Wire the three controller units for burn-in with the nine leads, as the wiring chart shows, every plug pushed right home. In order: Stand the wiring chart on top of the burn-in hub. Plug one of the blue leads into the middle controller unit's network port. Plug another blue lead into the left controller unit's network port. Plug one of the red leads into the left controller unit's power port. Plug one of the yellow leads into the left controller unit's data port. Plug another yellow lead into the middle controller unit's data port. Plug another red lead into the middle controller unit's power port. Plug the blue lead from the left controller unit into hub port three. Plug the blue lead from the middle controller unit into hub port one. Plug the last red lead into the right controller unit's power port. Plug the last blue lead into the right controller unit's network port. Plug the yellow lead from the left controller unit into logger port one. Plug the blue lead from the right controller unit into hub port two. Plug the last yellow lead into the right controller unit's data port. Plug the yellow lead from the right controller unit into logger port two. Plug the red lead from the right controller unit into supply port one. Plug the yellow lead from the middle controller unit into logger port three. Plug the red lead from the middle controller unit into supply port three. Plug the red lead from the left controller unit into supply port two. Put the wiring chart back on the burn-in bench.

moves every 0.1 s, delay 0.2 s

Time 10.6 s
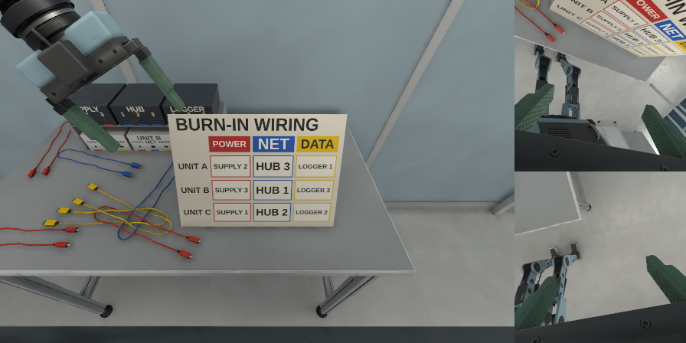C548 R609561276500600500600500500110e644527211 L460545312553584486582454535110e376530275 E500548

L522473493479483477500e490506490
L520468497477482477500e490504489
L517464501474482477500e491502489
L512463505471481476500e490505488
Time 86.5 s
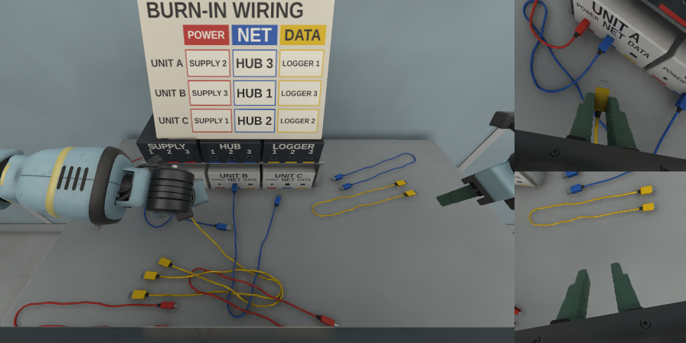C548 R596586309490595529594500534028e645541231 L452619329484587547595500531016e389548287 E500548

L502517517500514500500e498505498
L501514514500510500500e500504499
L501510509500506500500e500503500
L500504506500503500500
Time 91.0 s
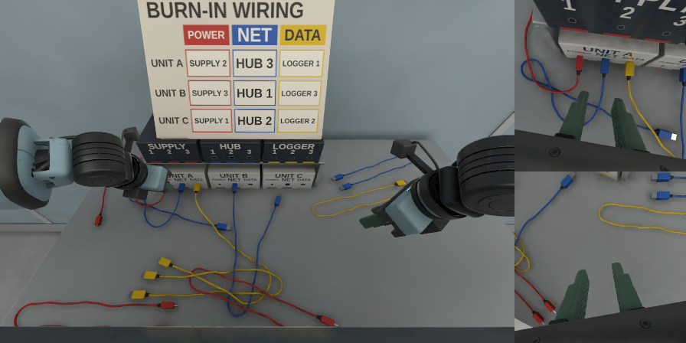C548 R552596303478593529578499563030e634548261 L434606330505591542599501486030e367536264 E500548

R452509492502490501500e469511538 L464478478495507501500
R452509493502490501500e466511537 L464478478496507501500
R452509492501489502500e464511533 L464479478496506501500
R452510491501489502500 L468481480496506501500
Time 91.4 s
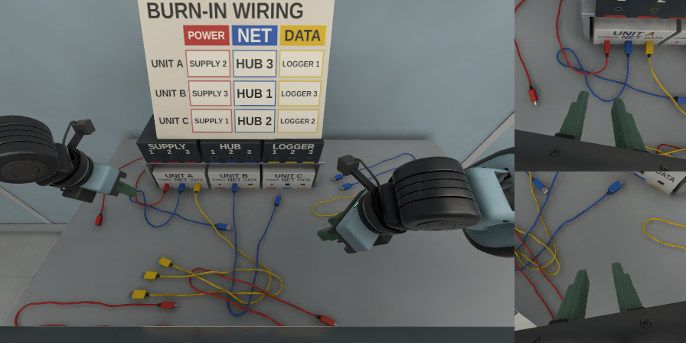C548 R530600299471592527567499574030e620553278 L418596319509593535597500475030e357536245 E500548

R452509493501490502500 L474483484497505501500
R453510492501490502500 L481489489497503501500
R453510492501489502500 L488493493498502501500
R452509492501489502500e457509518 L495497497
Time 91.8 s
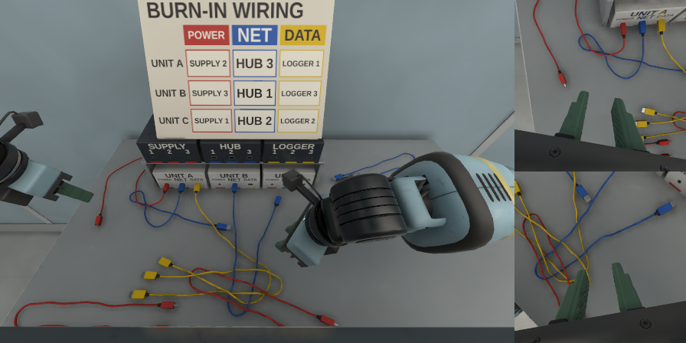C548 R509604296465591523555500584030e602559290 L405588311511595530594500467030e354538232 E500548

R452510492501490502500e457507515 L499499499500500500500
R453510492501490502500
R452509491501490502500
R452509492501490502500
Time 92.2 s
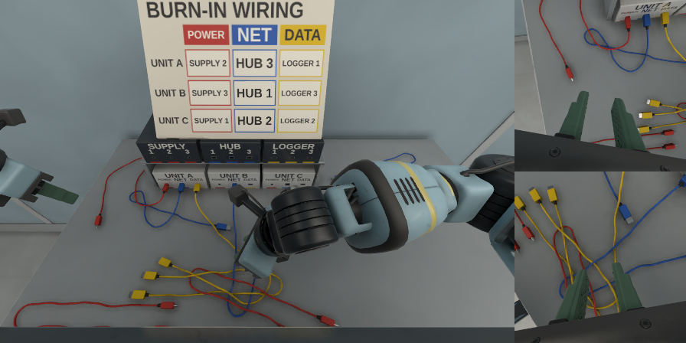C548 R487609292459590518541500591030e582563296 L403586310511595529594500465030e354538231 E500548

R452509492501489502500
R453510492501489502500e459505501
R453510492501490502500e460504499
R456511493500491502500e463506497
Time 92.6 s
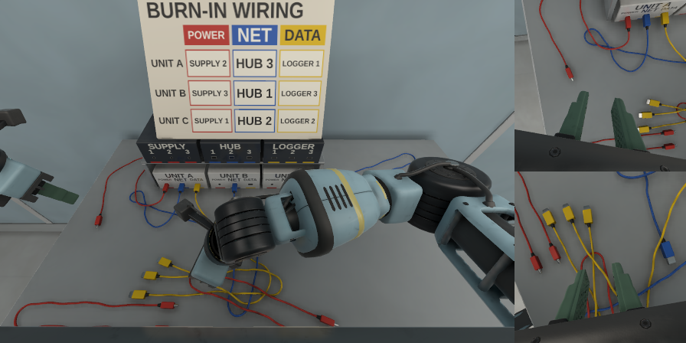C548 R463614288454588511523500597030e563567298 L403586310510595529594500466030e354538231 E500548

R461514494500492502500e468507495
R471515496501493502500
R480513498501495501500
R488511500500498501500
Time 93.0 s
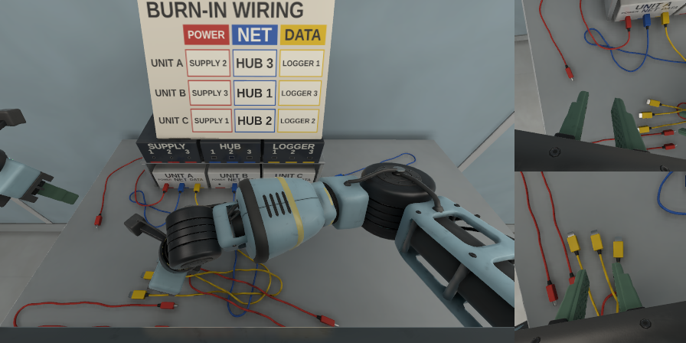C548 R446620285451587506511500599030e548569296 L403586310511595529594500466030e354538231 E500548

R494508500
hold
R500501500500500500500
hold
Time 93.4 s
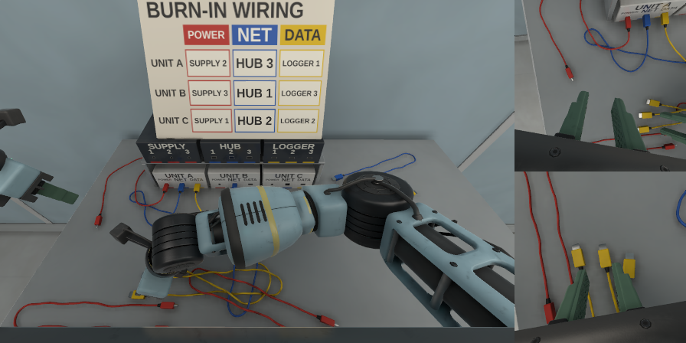C548 R442623285450587504509500600030e545571294 L403586310511595529594500466030e354538231 E500548

hold
R499503502
R497507503
R494512504
R492516504
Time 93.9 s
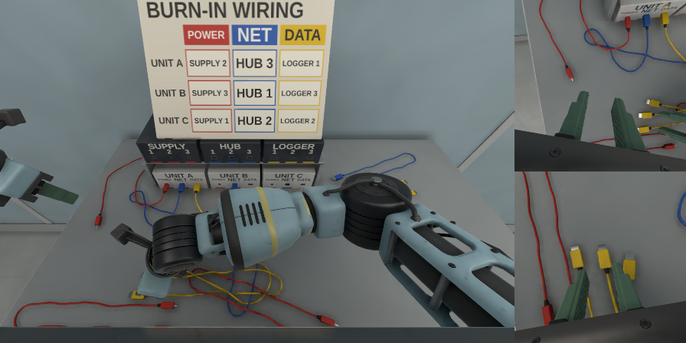C548 R442625286450587504509500600030e545572294 L403586310511595529594500466030e354538231 E500548

R492516504
R493514503
R495509501
R497506500
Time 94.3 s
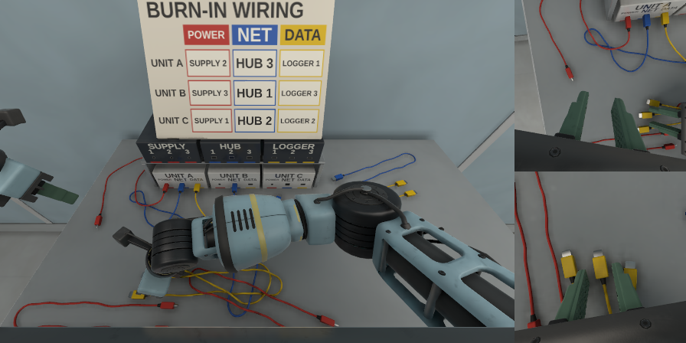C548 R439632288450587504509500600030e541575292 L403586310511595529594500466030e354538231 E500548

hold
R500502500500500500470
hold
hold
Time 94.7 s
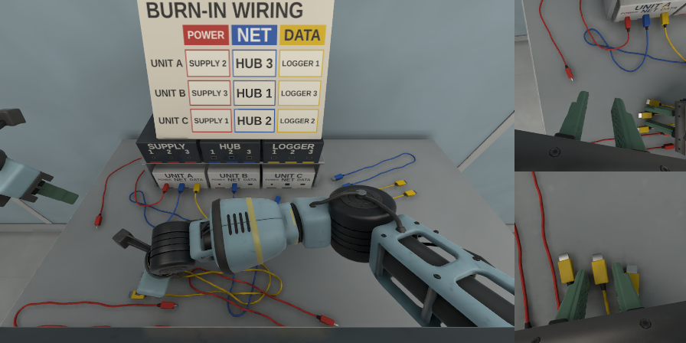C548 R438633288450587504509500600030e541576291 L403586310511595529594500466030e354538231 E500548

hold
hold
hold
R500498502
R500494502
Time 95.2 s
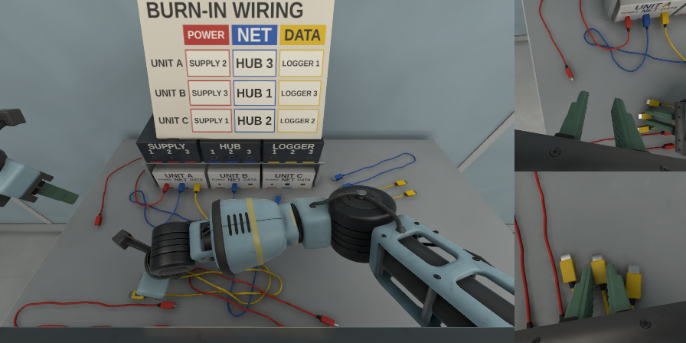C548 R438633287450586504508500600016e541576291 L403586310511595529594500466030e354538231 E500548

R500485501500501500500
R502479502500503500500
R505475508500506500500e504486507
R508473514500509500500e507484508
